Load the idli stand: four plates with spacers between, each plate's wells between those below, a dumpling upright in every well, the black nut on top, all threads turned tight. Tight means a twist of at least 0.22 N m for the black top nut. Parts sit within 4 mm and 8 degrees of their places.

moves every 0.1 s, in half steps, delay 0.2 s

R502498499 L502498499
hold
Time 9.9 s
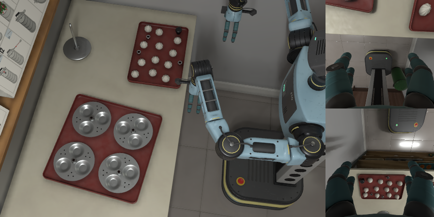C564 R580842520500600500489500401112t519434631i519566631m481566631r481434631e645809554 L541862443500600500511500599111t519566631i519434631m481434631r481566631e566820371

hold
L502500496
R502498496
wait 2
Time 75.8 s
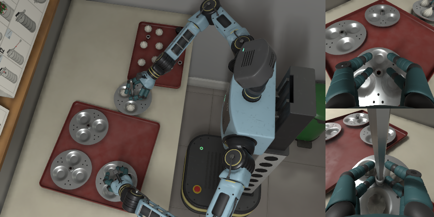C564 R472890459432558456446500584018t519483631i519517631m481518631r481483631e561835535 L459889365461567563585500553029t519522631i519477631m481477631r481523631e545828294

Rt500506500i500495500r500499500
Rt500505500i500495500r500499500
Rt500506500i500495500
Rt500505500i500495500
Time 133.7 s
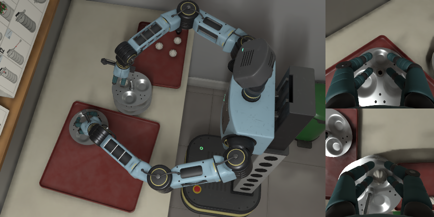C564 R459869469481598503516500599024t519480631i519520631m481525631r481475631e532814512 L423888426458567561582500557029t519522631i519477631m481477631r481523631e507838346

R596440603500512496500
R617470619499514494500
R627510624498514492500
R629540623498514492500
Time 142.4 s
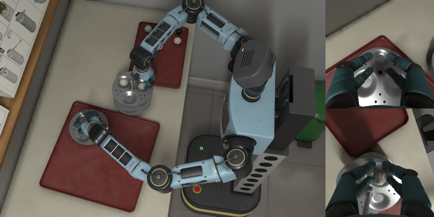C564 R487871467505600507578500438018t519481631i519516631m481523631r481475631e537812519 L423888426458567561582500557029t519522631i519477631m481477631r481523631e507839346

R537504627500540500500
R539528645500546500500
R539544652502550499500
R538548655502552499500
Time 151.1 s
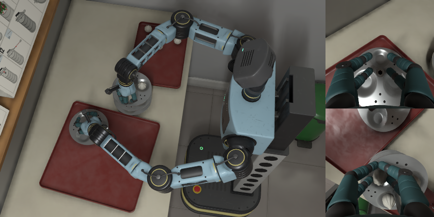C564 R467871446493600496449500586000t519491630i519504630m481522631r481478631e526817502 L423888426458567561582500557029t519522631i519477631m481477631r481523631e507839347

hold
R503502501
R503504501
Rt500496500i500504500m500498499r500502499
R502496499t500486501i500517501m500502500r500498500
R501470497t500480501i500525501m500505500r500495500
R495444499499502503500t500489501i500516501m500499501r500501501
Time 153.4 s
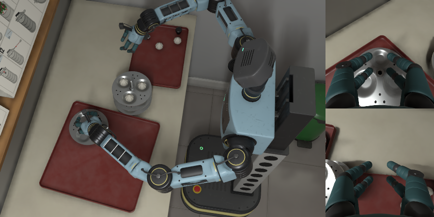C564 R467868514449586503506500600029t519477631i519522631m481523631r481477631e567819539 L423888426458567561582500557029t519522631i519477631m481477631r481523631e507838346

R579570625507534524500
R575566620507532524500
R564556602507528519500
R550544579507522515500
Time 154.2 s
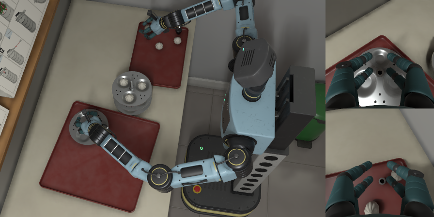C564 R486887549435572526537500593029t519477631i519522631m481523631r481477631e594821542 L424888426458567561582500557029t519522631i519477631m481477631r481523631e507838347

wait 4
R500496496
hold
hold
hold
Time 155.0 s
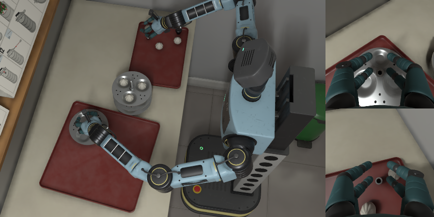C564 R487889551435571528539500592029t519477631i519522631m481523631r481477631e594821542 L424888426458567561582500557029t519522631i519477631m481477631r481523631e507838347

hold
R502518496
R502540496t500505500i500495500m500495500r500505500
R501558495
R501560495t500505500i500495500
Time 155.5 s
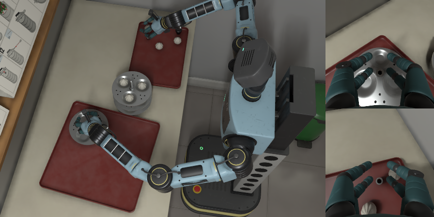C564 R487888551435571528539500592029t519477631i519522631m481523631r481477631e594821542 L424888426458567561582500557029t519522631i519477631m481477631r481523631e507838347

R501544497t500505500i500495500m500495500r500505500
Rt500505500i500495500m500495500r500505500
Rt500505500i500495500m500501500r500500501
Rt500505500i500495500m500501500r500499500
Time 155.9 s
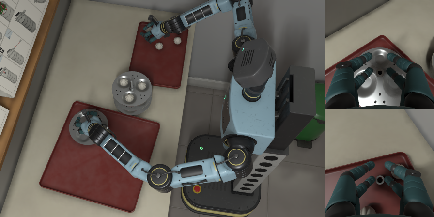C564 R487898550435571528539500592017t519483631i519517631m481518631r481482631e590823542 L423888426458567561582500557029t519522631i519477631m481477631r481523631e507838347

Rt500505500i500495500
Rt500505500i500495500
Rt500505500i500495500
Rt500505500i500495500
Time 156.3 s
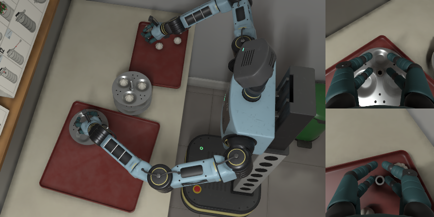C564 R487899551435571528539500592005t519490631i519511631m481518631r481482632e590823542 L424888426458567561582500557029t519522631i519477631m481477631r481523631e507838347

Rt500502499i500498499m500496499r500504499
Rt500505497i500492496m500490497r500510497
R501492497t500502500i500496500m500495500r500505500
R501484497t500503499i500496499m500497499r500503499
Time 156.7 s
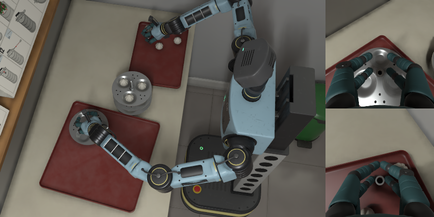C564 R487899550435571528539500592000t519494631i519508632m481518631r481482631e590823542 L424888426458567561582500557029t519522631i519477631m481477631r481523631e507838347

R501462495i500495498m500496498r500504498
R499434491500498500500t500504498
R490406471500490500500
R474388441500476500500
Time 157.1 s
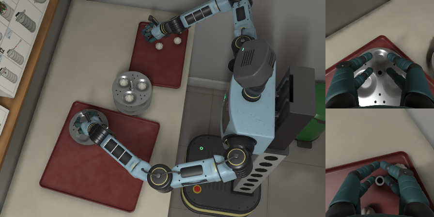C564 R487898550435571528539499592000t519494631i519507632m481516631r481483631e590822542 L423888426458567561582500557029t519522631i519477631m481477631r481523631e507838347

R460382412500464500500
R450380390500456500500
R445382379498450501500t500503499
R444384370498448501500
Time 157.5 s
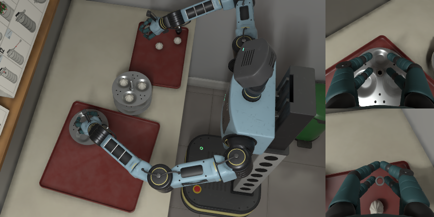C564 R484882543433571521530499595000t519494631i519507631m481516631r481484631e593820542 L424888426458567561582500557029t519522631i519477631m481477631r481523631e507838347

R447390363498446501500
R452398356500446500500i500496498e433490498 Le499498503
R461412348500444500500t500502499
R470424338501444502500
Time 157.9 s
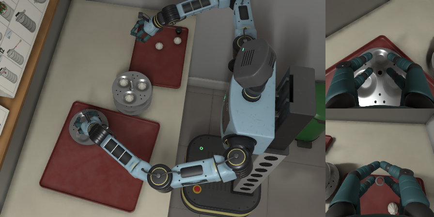C564 R475864523430571502503500600000t519494631i519507631m481516631r481484631e588820542 L423888426458567561582500557029t519522631i519477631m481477631r481523631e507838347

R480440332498444501500
R489454324498444501500
R498470323498446501500
R506482321500446500500e412490471
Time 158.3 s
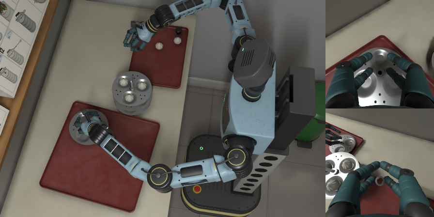C564 R469851498432571482473500596000t519494631i519507631m481516631r481484631e576818541 L423888426458567561582500557029t519522631i519477631m481477631r481523631e507838347

R510490335498452501500
R510496363498460501500
R509498403498472501500
R506500445
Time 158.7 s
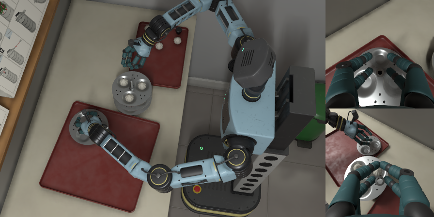C564 R469847474439571465450500586000t519494631i519507631m481516631r481484631e563817537 L423888426458567561582500557029t519522631i519477631m481477631r481523631e507838347

hold
hold
hold
hold
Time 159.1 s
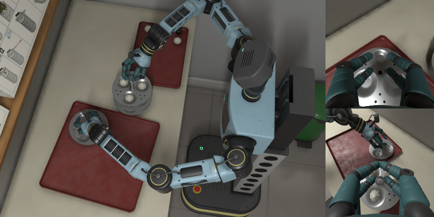C564 R471847458445571456437500578000t519494631i519507631m481516631r481484631e557816534 L423888426458567561582500557029t519522631i519477631m481477631r481523631e507838346

hold
Ri500497498
R503500501
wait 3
R503510498
R502520496
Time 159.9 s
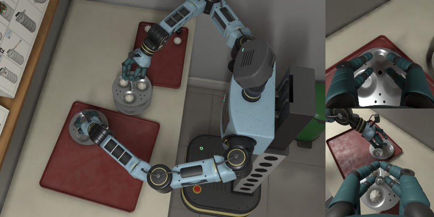C564 R471847458445571455437500578000t519494631i519507631m481516631r481484631e557817535 L423888426458567561582500557029t519522631i519477631m481477631r481523631e507838346

R502532496
R501538497
R502554499
R502570499
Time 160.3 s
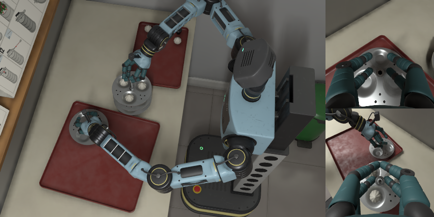C564 R471850458445571455437500578000t519494631i519507631m481516631r481484631e557817535 L423888426458567561582500557029t519522631i519477631m481477631r481523631e507838346

R503572501
R503562498t500501499m500496499
R503540498t500496499i500501499m500498499r500502499
R503522498t500488500i500510500m500503500r500497500
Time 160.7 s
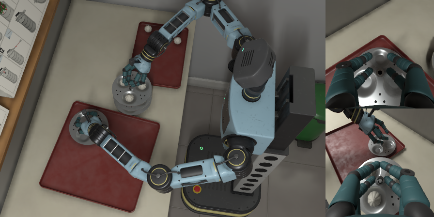C564 R471860458445571455437500578000t519494631i519507631m481516631r481484631e557821535 L423888426458567561582500557029t519522631i519477631m481477631r481523631e507838346

Rt500483501i500516501m500506501r500494501
R502502499t500486501m500506501
Rt500493500
Rm500502500r500498500
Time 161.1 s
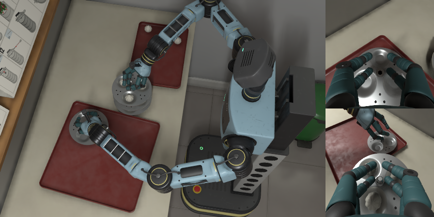C564 R471865458445571455437500578015t519484631i519515631m481519631r481481631e557823535 L423888426458567561582500557029t519522631i519477631m481477631r481523631e507838346

hold
hold
R515474510t500501500i500499500 L503514501
R532450525 L503532501t500495500i500506500m500504500r500495500
R556432553502502496500 L504544500
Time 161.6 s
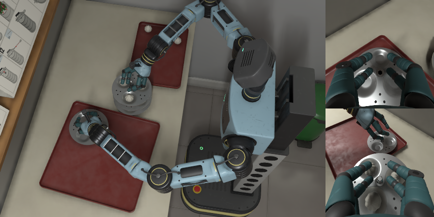C564 R471865458445571455437500578030t519477631i519523631m481523631r481477631e557823535 L423888426458567561582500557029t519522631i519477631m481477631r481523631e507838346

R572436580506504491500t500495500i500505500m500505500r500495500 L504544500t500495500i500506500m500504500r500495500
R570474607513508483500 L504530500t500495500i500506500m500504500r500495500
R561520627519512474500 Lt500495500i500506500m500504500r500495500
R550560640524516467500 L502506499t500495500i500506500m500504500r500501500
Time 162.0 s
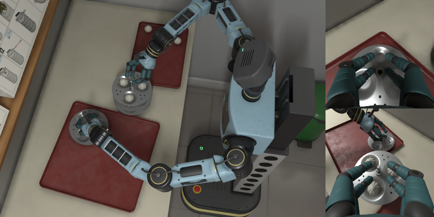C564 R477857465446572457438500578031t519476631i519523631m481523631r481477631e565820538 L423894426458567561582500557019t519518631i519483631m481481631r481519631e508840348

R544578646525518464500 Lt500495500i500506500m500499500r500501500
R544584649526518461500 Lt500495500i500506500
R544586649524518459500 Lt500495500i500506500
R545586651524518459500 Lt500495500i500505500
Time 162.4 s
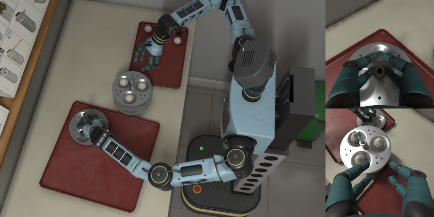C564 R486863486454583469444500583039t519472631i519528631m481527631r481473631e577819541 L424896426458567561582500557006t519511631i519489631m481483631r481518631e508842349

R544586649523520460500e507502503 Lt500498499i500504498m500504499r500495499
R544584649523520460500e498502501 Lt500492495i500514492m500515495r500485494
R542582643521518461500e486502499 Lt500497498i500506496m500507498r500493498
R535570624519516465500 Lt500499499i500503498m500504499r500496499
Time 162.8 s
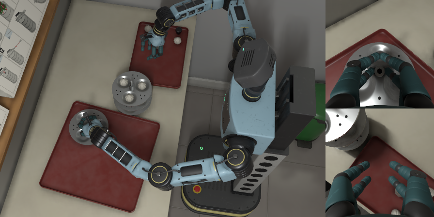C564 R492877510470594483452501588039t519472631i519528631m481527631r481473631e582820542 L424896426458567561582500557000t519507631i519494632m481482631r481517631e508842349

R529556597513512471500
R520536563510508482500 Li500503499
hold
hold
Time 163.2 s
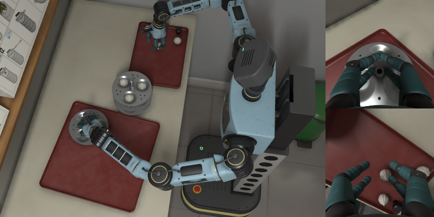C564 R498889531488599494460501592039t519472631i519528631m481527631r481473631e580821542 L424896426458567561582500557000t519507630i519494630m481483631r481516631e508841349

hold
hold
hold
hold
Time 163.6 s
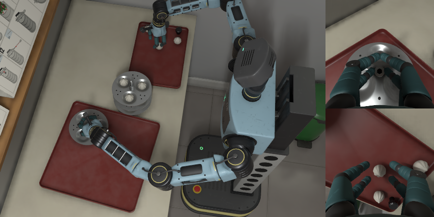C564 R499891535492600497462500592039t519472631i519528631m481527631r481473631e579821542 L424896426458567561582500557000t519507630i519494631m481483631r481516631e508841349

L503492498
L503480498
L503456498
L505430497
L517400490500504500500
L530378480500508500500
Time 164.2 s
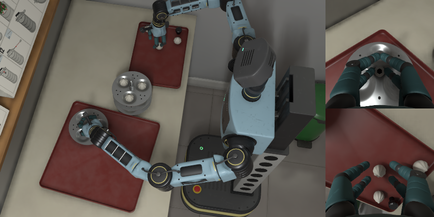C564 R499891535492600497462500592039t519472631i519528631m481527631r481473631e579821542 L424894426458567561582500557000t519507630i519494631m481483631r481517631e508840348

L545360470500514500500
L554354462500518500500
L554368462500518500500
L547392469500514500500
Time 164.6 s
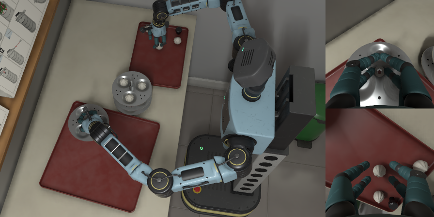C564 R499891535492600497462500592039t519472631i519528631m481527631r481473631e579821542 L427878424460567562584500555000t519507630i519494631m481483631r481517631e507833340

L531430481
L517464490502506499500
hold
hold
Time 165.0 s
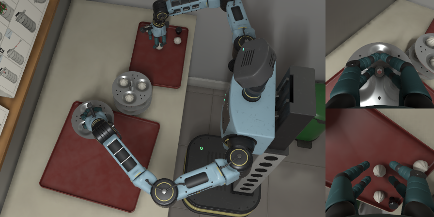C564 R499891535492600497462500592039t519472631i519528631m481527631r481473631e579821542 L434859419464567565588501548000t519507630i519494631m481483631r481517631e509826330

hold
L503496498500500500500
hold
hold
